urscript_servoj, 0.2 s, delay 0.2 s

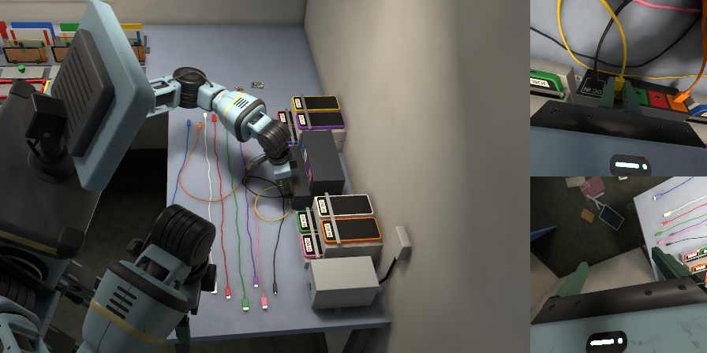R joints 149 48 -83 102 -60 114 -118, 420 -249 382, 0 0 -100, 0 100 0, 110. L joints 99 52 -76 91 68 -80 50, 596 342 50, 25 5 -97, -19 98 0, 15. Torso joints 406. Base. Camera 523 -656 1184, 0 67 -74, 100 7 7
servoj([2.5919, 0.8389, -1.4402, 1.7888, -1.0534, 1.9916, -2.0540]) # right
rq_move(0) # right
servoj([1.7270, 0.9095, -1.3253, 1.5930, 1.1845, -1.4027, 0.8681]) # left
rq_move(221) # left
set_torso([0.406])
set_base([0.000, 0.000, 0.0000])

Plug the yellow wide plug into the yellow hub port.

rq_move(186) # left
set_base([0.000, 0.000, -0.0001])
